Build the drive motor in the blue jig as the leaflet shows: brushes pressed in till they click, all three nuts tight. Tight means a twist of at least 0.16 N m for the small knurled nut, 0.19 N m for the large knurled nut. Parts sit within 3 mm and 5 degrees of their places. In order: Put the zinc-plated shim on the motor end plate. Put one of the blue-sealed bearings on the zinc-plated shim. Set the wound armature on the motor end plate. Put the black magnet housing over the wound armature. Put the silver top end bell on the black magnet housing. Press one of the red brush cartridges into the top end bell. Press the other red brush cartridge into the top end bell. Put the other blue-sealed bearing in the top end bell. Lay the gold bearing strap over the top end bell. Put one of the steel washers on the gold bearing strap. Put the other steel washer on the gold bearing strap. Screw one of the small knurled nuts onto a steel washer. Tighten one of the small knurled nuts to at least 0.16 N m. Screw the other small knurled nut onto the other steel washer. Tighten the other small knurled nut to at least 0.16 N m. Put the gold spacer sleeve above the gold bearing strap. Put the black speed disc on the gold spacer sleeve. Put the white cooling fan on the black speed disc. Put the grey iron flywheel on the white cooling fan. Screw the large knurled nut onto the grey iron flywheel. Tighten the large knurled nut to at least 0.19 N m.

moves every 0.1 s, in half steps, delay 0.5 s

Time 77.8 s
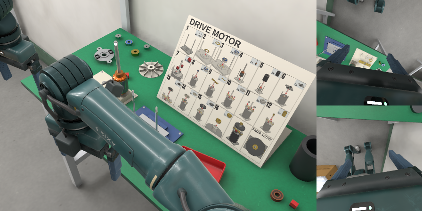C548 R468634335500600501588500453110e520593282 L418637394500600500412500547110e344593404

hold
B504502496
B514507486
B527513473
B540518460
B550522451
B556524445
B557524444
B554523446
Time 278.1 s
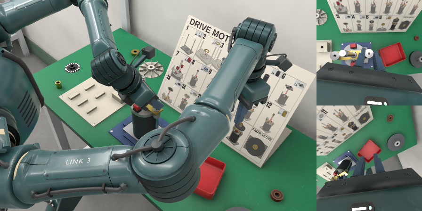C548 R546641372500600500545500411026e504598311 L501657398548583530551501414023e449600451

hold
L500500500498500502510
L500500500498500502509
L500500500500500500500
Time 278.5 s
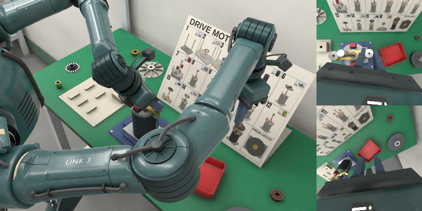C548 R546641372500600500545500411026e504598311 L501659398548583530552501414023e450601451

hold
L500500500496500504500
L500502500491500515500
L500502500485500526500
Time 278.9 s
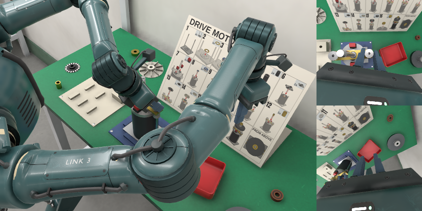C548 R546641372500600500545500411026e504598311 L501659398547583529551501414032e450601452

L498502498478500536500
L498502498472500545500
L498502496473500547500
L498500496476500541500
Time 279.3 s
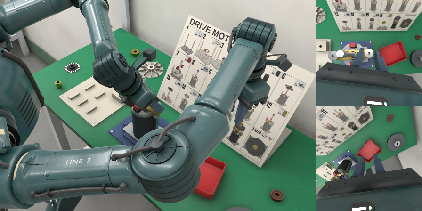C548 R546640372500600500545500411026e504598311 L501660398543586527551501414032e449602452

L498500496481500532500
L498498498488500519468
L498500500495500509500
hold
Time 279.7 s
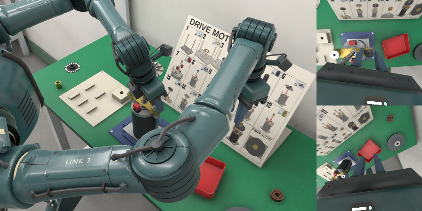C548 R546640372500600500545500411026e504598311 L501660397515598510551501414032e450607454

hold
hold
hold
L502500500500546500500
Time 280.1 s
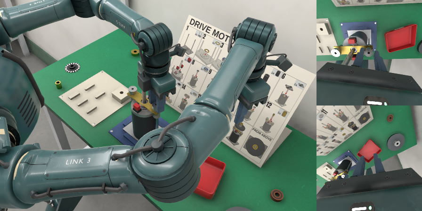C548 R546641372500600500545500411026e504598311 L500660397499600501551501414023e451610453

L502500500498592500500
L502500498498614500500
L502500498500616500500
L502500498500618500500
L502500498498618500500
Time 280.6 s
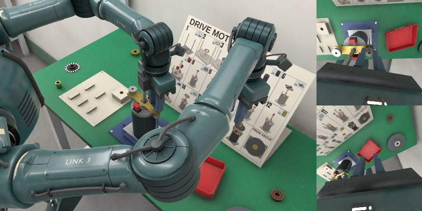C548 R546640372500600500545500411026e504598311 L500660397499600501541501409023e451610453

L502500498498616500500
L502500498498618500500
L502500498498618500500
L502500498498618500500
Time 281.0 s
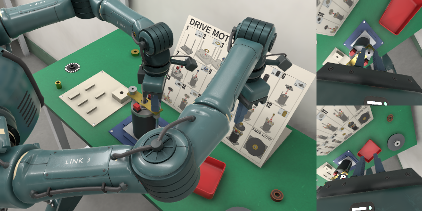C548 R545640372500600500545500411026e504598311 L500660397499600501461500408023e451611453

L502500498500618500500
L502500498500618500500
L502500498500616500500
L502500498500616502500
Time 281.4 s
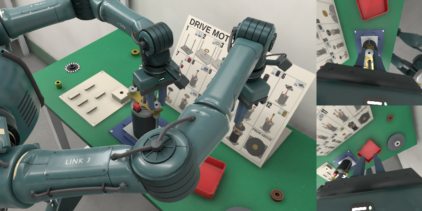C548 R545640372500600500545500411026e504598311 L500660397499600501406499467023e451612453

L502500498500616502500
L502500498500618500500
L502500498500618500500
L502500498500616500500
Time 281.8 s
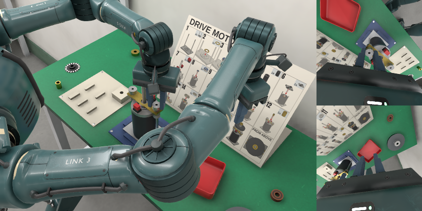C548 R546640372500600500545500411026e504598311 L500660397499600500413499549023e451613453

L502500498500618500500
L502500498500610500500
L502500498500570500500
L502500498500528500500
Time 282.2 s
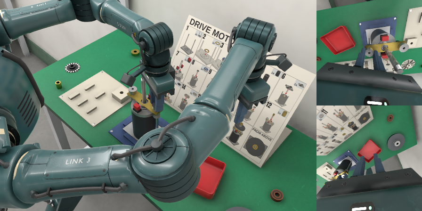C548 R546640372500600500545500411026e504598311 L500660397499600500477499597023e451613453

hold
hold
L500500500
hold
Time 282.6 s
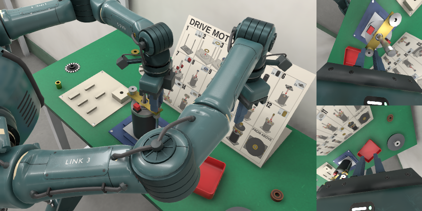C548 R545640372500600500545500411026e504598311 L500660397499600500546500589023e451614453

hold
hold
L500500500500500500510
L500500500500500500509
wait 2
L500500500500496500500
L500500500500462500500
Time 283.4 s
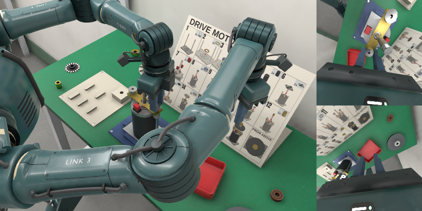C548 R546640372500600500545500410026e504598311 L500660397499600500549500587023e451614453

L502500498500418500500
L502500498500390500500
L500500500500382500500
L500500502500380500500
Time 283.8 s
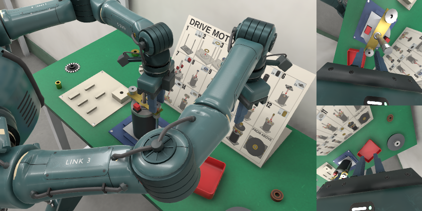C548 R546641372500600500545500411026e504598311 L500660397499600500548500588032e451614453

L500500502500384498500
L500500500500382498500
L500500500500382500500
L500500500500382500500
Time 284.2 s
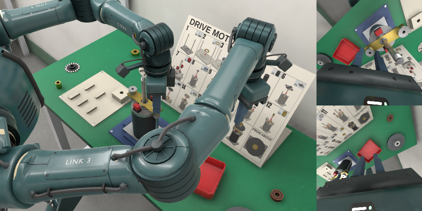C548 R546641372500600500545500411026e504598311 L500660397499600500481499598032e451613453

L500500500500382500500
L500500500500382500500
L500500500500382500500
L500500500500384498500
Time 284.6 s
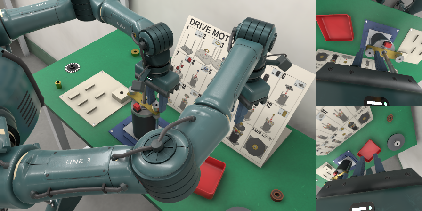C548 R546640372500600500545500411026e504598311 L500660397499600500414499551032e451613453

L500500500500384498500
L500500500500382500500
L500500500500382500500
L500500500500384500500
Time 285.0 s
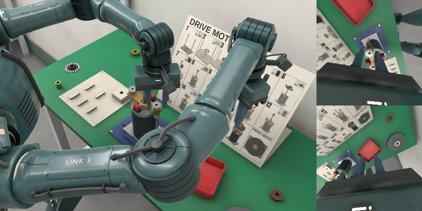C548 R546641372500600500545500411026e504598311 L500660397499600500405499469032e451612453

L500500500500384500500
L500500500500382500500e500502500
L500500498500382500500
L500500500500382500500
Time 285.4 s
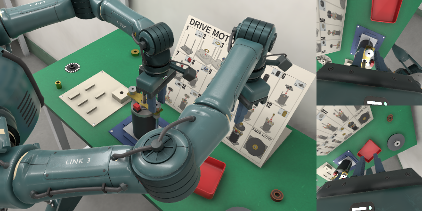C548 R546641372500600500545500411026e504598311 L500660397499600500460500408032e451611453

L500500500502384500500
L500500500502384500500
L500500500500382500500
L500500500500382500500
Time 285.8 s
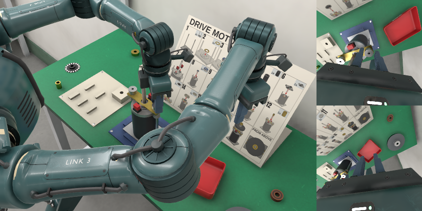C548 R546641372500600500545500410026e504598311 L500660397499600500542500409032e451611453

L498500500500386500468
L500500500500420500500
L500500500500466500500
hold
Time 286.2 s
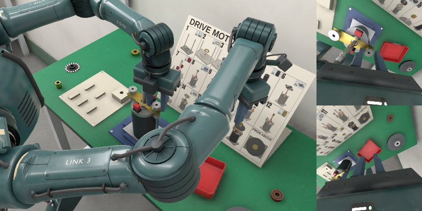C548 R546640372500600500545500411026e504598311 L500660397499600500596501472032e451609453

L500500500500504500500
L500500500500538500500
L500500500500582500500
L500500500500610500500
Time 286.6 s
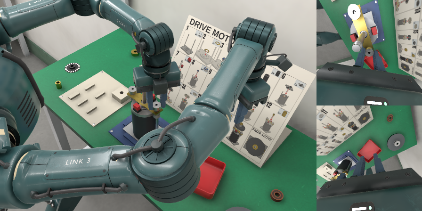C548 R546640372500600500545500411026e504598311 L500660397499600500596501527023e450608453

L502500500500616500500
L502500500500618500500
L502500500500618500500
L502500500500618500500
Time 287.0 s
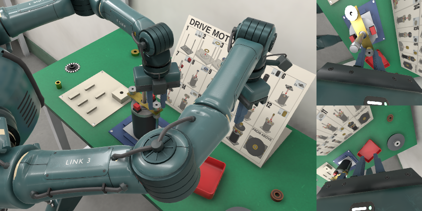C548 R546640372500600500545500411026e504598311 L500660397499600500600501500023e450609453

L502500500500616500500
L504500500500618500500
L504500500500618500500
L504500498500618500500
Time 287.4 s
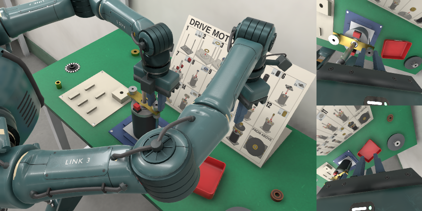C548 R545640372500600500545500411026e504598311 L500660397499600501566501425023e451610453

L504500498500618500500
L504500498498616500500
L504500498498618500500
L504500498498618500500
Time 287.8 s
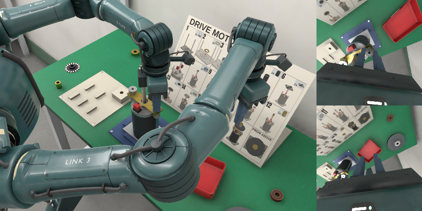C548 R545640372500600500545500411026e504598311 L500660397499600501488500401023e451611453

L504500496498618500500
L502500496498616500500
L502500496498616500500
L502500496500618500500
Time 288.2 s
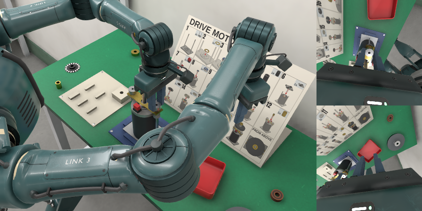C548 R545640372500600500545500411026e504598311 L500660398499600501418500443023e451612453

L502500496500620500500
L502500496500618502500
L500500496500616502500
L500500496500616502500
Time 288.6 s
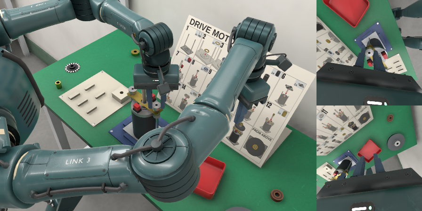C548 R546640372500600500545500411026e504598311 L500660398499600500403499523023e451613453

L500500498500618502500
L500500498500618502500
L500500498500614500500
L500500498500580500500
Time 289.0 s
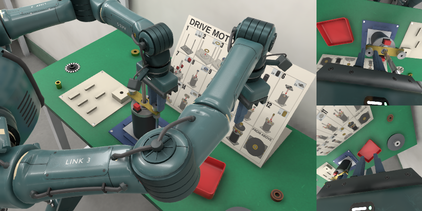C548 R546640372500600500545500411026e504598311 L500661397499600501453499588023e451613453

L500500498500534500500
L500500498500508500500
hold
L500500500500500500510
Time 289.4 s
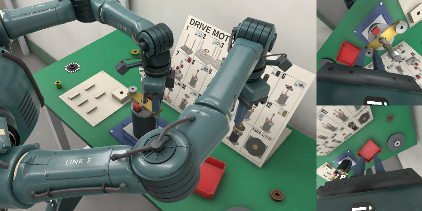C548 R546640372500600500545500411026e504598311 L500661397500600501535500594023e451614453

L500500500500500500509
L500500500
hold
L500500500500496500500
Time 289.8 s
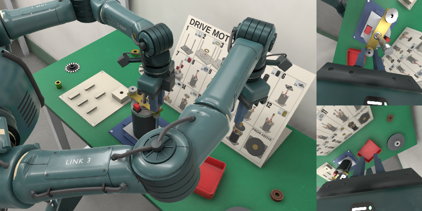C548 R546641372500600500545500411026e504598311 L500661397500600501549500587023e451614453

L500500500500462500500
L500500500500418500500
L500500500500390500500
L500500500500382500500
L500500500500382500500
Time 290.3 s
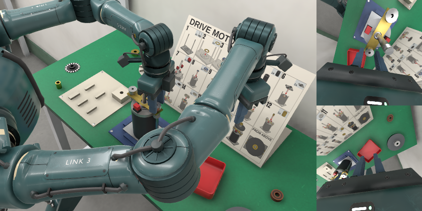C548 R546641372500600500545500411026e504598311 L500661397500600501549500587032e451614453

L500500500500382500500
L500500500500382498500
L500500500500382498500
L500500502500382500500
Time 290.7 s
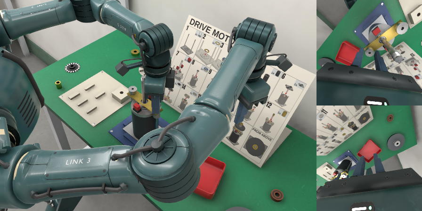C548 R546641372500600500545500411026e504598311 L500661397499600501492499600032e451614453

L500500500500382500500
L500500500500384500500
L500500500500384498500
L500500500500382498500
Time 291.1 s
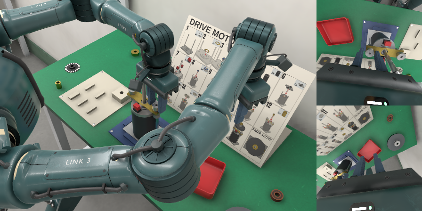C548 R546641372500600500545500411026e504598311 L500661397499600501420499560032e451613453

L500500500500382500500
L500500500500382500500
L500500500500384500500
L500500500500384500500
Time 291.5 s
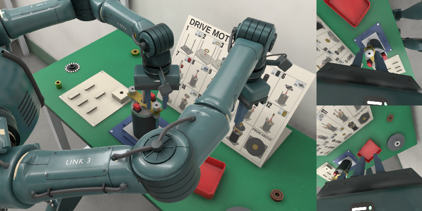C548 R546641372500600500545500411026e504598311 L500661397499600500402499480032e451612453

L500500500500382500500
L500500500500382500500e500500500
L500500500500382500500
L500500500500382500500
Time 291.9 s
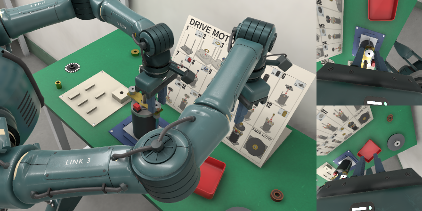C548 R546641372500600500545500411026e504598311 L500661397499600500451500413032e451611453

L500500500502384500500
L500500500502382500500
L500500500500382500500
L500500500500382500500
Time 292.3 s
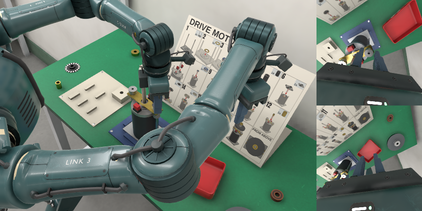C548 R546641372500600500545500410026e504599311 L500661397499600500532500405032e451611453

L500500500500386500468
L500500500500420500500
L500500500500466500500
hold
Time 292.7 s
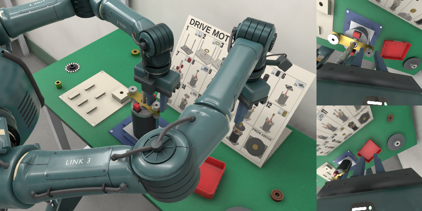C548 R546640372500600500545500411026e504598311 L500661397499600500592501461032e450609453

L500500500500504500500
L500500500500538500500
L500500500500582500500
L500500500500610500500
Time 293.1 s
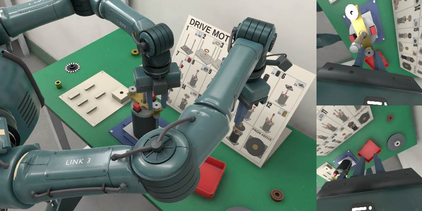C548 R546640372500600500545500411026e504598311 L500661397499600500596501527023e450608453

L502500500500616500500
L502500500500618500500
L502500500500618500500
L502500500500618500500
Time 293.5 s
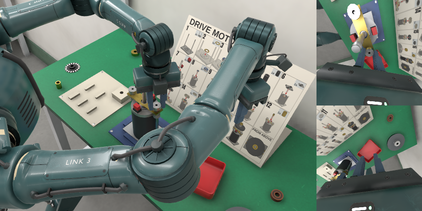C548 R546640372500600500545500411026e504598311 L500661397499600500600501510023e450609453

L502500500500618500500
L504500500500618500500
L504500500500618500500
L504500498500616500500
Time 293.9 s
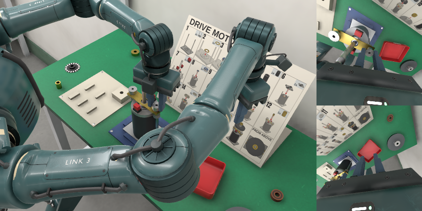C548 R545640372500600500545500411026e504598311 L500661397499600500574501432023e451610453

L504500498500616500500
L504500498498618500500
L504500498498618500500
L504500498498618500500
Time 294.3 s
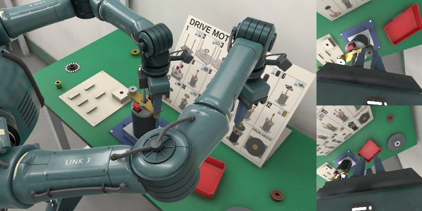C548 R545640372500600500545500411026e504598311 L500661397499600501498500400023e451611453

L502500496498618500500
L502500496498618500500
L502500496498616500500
L502500496498618500500
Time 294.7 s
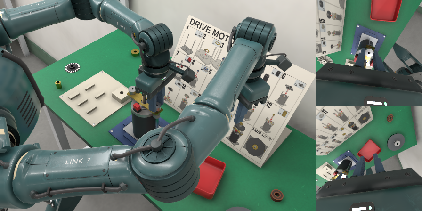C548 R545640372500600500545500411026e504598311 L500661397499600501424500435023e451612453

L502500496500618502500
L502500496500618502500
L500500496500616502500
L500500496498616500500
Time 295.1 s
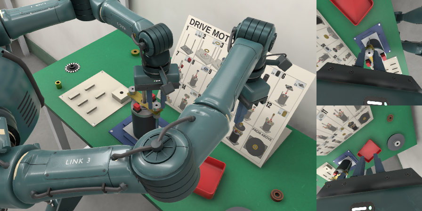C548 R546640372500600500545500411026e504598311 L500661398499600501401499514023e451613453

L500500498498618500500
L500500498500618502500
L500500498500616502500
L500500498500580500500
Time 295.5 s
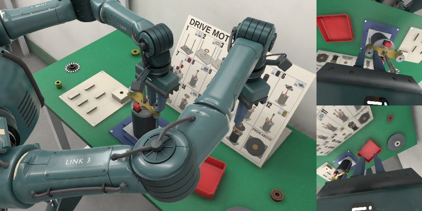C548 R546640372500600500545500411026e504598311 L500661397499600501444499583023e451614453

L500500498500536500500
hold
hold
L500500500500500500510
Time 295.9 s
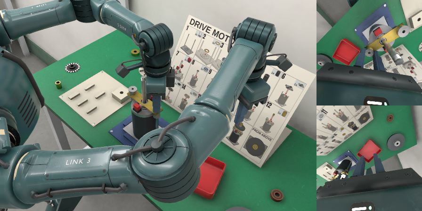C548 R546640372500600500545500411026e504598311 L500661397499600500525500597023e451614453

L500500500500500500509
hold
L500500500
L500500500500496500500
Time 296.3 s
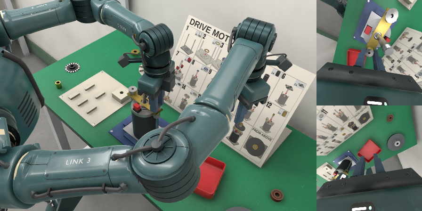C548 R546640372500600500545500411026e504598311 L500661397499600500549500587023e451614453

L500500500500462500500
L500500500500418500500
L500500500500390500500
L500500500500384500500
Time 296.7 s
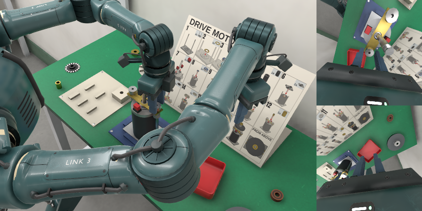C548 R546641372500600500545500411026e504598311 L500661397499600500549500587032e451614453

L500500500500382500500
L500500500500382498500
L500500500500382498500
L500500502500382500500
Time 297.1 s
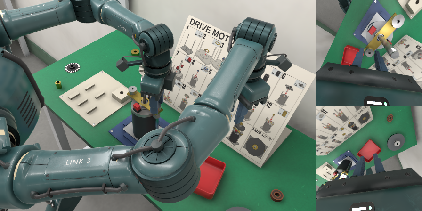C548 R546641372500600500545500411026e504598311 L500661397499600500513500599032e451614453

L500500500500384500500
L500500500500382500500
L500500500500382500500
L500500500500382500500
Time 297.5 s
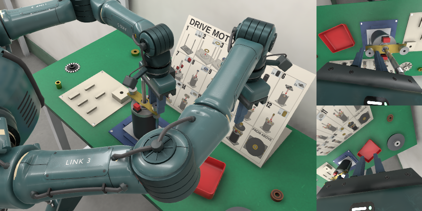C548 R546641372500600500545500411026e504598311 L500661397499600500434499575032e451613453

L500500500500384498500
L500500500500384498500
L500500500500382500500
L500500500500382500500
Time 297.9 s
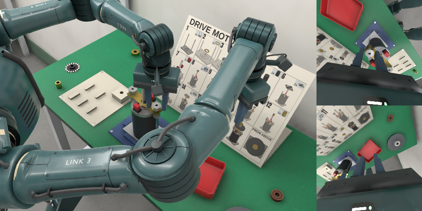C548 R546641372500600500545500411026e504598311 L500661397499600500400499500032e451613453

L500500500500382500500
L500500500500384500500e502502498
L500500500500384500500
L500500500500384500500
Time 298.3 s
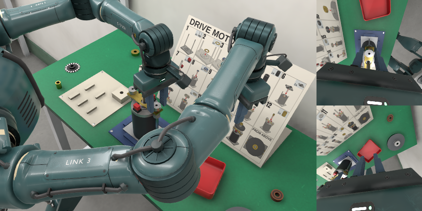C548 R546640372500600500545500411026e504598311 L500661397499600500433500426032e451612453

L500500500500382500500
L500500500500382500500
L500500500500382500500
L500500500500384500500
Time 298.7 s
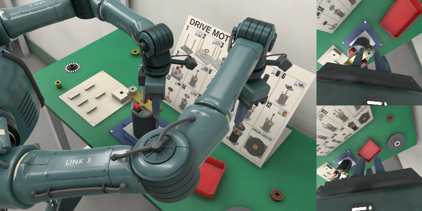C548 R546641372500600500545500411026e504599311 L500661397499600500512500401032e451611453

L500500500500382500500
L500500500502386500468
L500500500500420500500
L500500498500466500500
